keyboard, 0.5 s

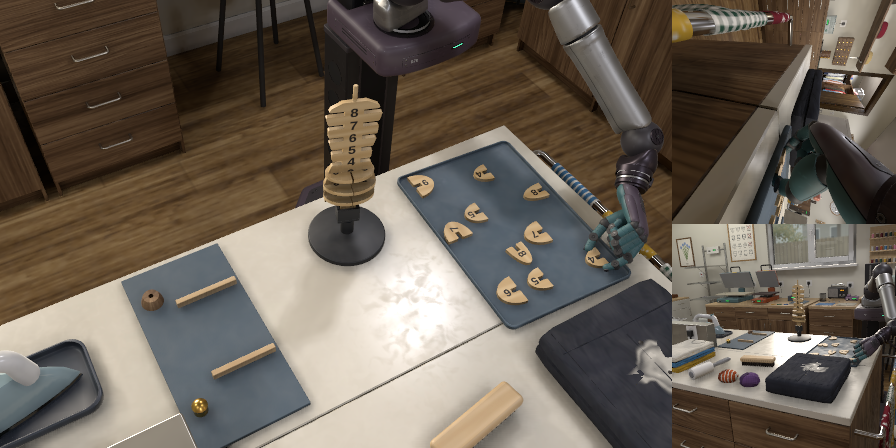R 513 1057 852, -72 58 -38, 47 -1 -89, 20, tips 13 26 124, 14 78 125, 6 44 66, -10 40 58, -21 39 53. Base. Camera 1950, 1 75 66, 100 -1 0

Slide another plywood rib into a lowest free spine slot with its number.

> a6 r22 w6 e1 x15 thumb -1 -2 1 index 0 2 1 middle 0 1 -2 ring 0 1 -1 little 0 1 -1
